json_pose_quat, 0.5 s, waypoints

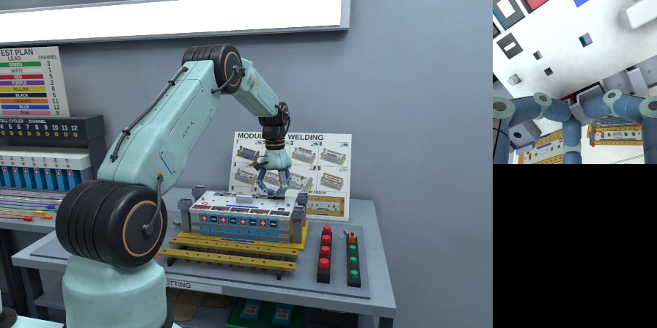R 582 -147 115, -3 -5 -100, 86 51 -6, 10, tips 0 -13 131, 15 9 132, -9 2 130. Base. Camera -449 -319 526, 93 24 -28, 25 -97 -3
{"arm": {"position": [0.582, -0.147, 0.115], "rotation": [0.002, -0.493, -0.870, 0.032], "gripper": 0.010, "thumb": [0.000, -0.013, 0.131], "index": [0.015, 0.009, 0.132], "middle": [-0.009, 0.002, 0.130]}, "base": [0.000, 0.000, 0.000]}

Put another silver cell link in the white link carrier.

{"arm": {"position": [0.583, -0.147, 0.110], "rotation": [-0.008, -0.501, -0.865, 0.025], "gripper": 0.000, "thumb": [0.000, -0.011, 0.129], "index": [0.006, 0.002, 0.126], "middle": [-0.003, 0.006, 0.128]}}
